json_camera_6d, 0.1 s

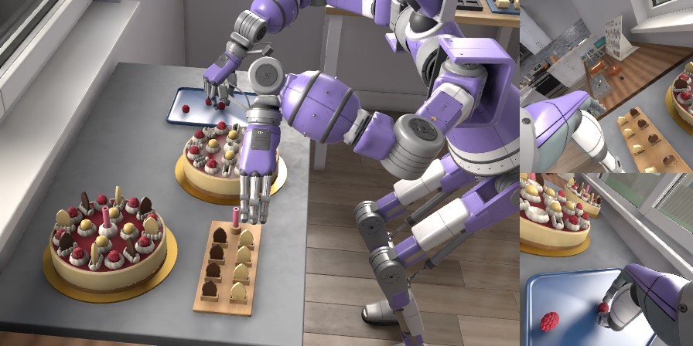R -106 -191 1831, -4 81 59, -81 32 -49, 10, tips 15 28 124, 15 62 126, 6 43 74, -10 41 66. L -17 44 1247, -4 81 59, 8 -59 81, 96, tips 15 12 123, 21 -106 124, 4 -106 125, -13 -107 122. Base. Camera 1756, 4 -81 -59
{"right": {"position": [-0.106, -0.191, 1.831], "rotation": [0.586, 0.497, -0.640, -0.809, 0.322, -0.491], "gripper": 0.010, "thumb": [0.015, 0.028, 0.124], "index": [0.015, 0.062, 0.126], "middle": [0.006, 0.043, 0.074], "ring": [-0.010, 0.041, 0.066]}, "left": {"position": [-0.017, 0.044, 1.247], "rotation": [-0.996, -0.076, 0.044, 0.081, -0.588, 0.805], "gripper": 0.096, "thumb": [0.015, 0.012, 0.123], "index": [0.021, -0.106, 0.124], "middle": [0.004, -0.106, 0.125], "ring": [-0.013, -0.107, 0.122]}, "base": [0.000, 0.000, 0.000]}

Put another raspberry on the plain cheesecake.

{"right": {"position": [-0.104, -0.209, 1.811], "rotation": [0.586, 0.497, -0.640, -0.809, 0.322, -0.491], "gripper": 0.007, "thumb": [0.015, 0.029, 0.124], "index": [0.015, 0.060, 0.125], "middle": [0.006, 0.043, 0.074], "ring": [-0.010, 0.041, 0.066]}, "left": {"position": [-0.017, 0.044, 1.247], "rotation": [-0.996, -0.076, 0.044, 0.081, -0.588, 0.805], "gripper": 0.096, "thumb": [0.015, 0.012, 0.123], "index": [0.021, -0.106, 0.124], "middle": [0.004, -0.106, 0.125], "ring": [-0.013, -0.107, 0.122]}, "base": [0.000, 0.000, 0.000]}
